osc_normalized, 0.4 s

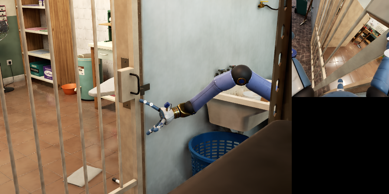R 615 471 890, 50 85 -18, 87 -50 3, 142, tips 0 -109 127, 94 57 129, -96 55 129. Camera -499 1661 1549, 65 -70 -31, -74 -68 -2

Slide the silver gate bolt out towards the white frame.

[0.027, 0.432, -0.059, 0.196, -0.068, -0.065, -1.00, 0.000, 0.000, 0.000, -0.002, -0.013, 0.008, 0.000, 0.000, 0.000]
